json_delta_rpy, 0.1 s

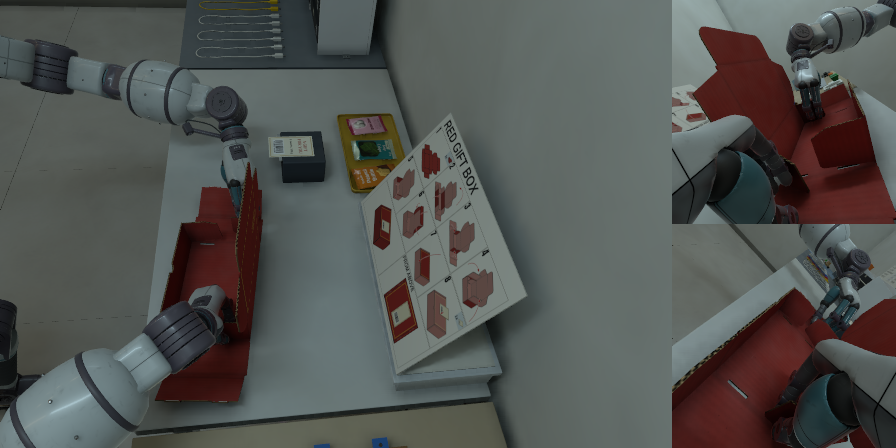R 704 -149 25, 24 -1 -97, 7 100 1, 0, tips 21 47 154, 30 65 153, 6 65 155. L 745 152 38, 4 -40 -92, -29 87 -39, 25, tips 21 -36 153, 29 -82 156, 5 -81 155. Base. Camera 799 -627 953, 14 62 -77, 99 -13 8

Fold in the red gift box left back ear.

{"left": {"position": {"x": -1.7, "y": -5.6, "z": -0.2}, "rotation": {"roll": 1.6, "pitch": -1.4, "yaw": -3.6}}}
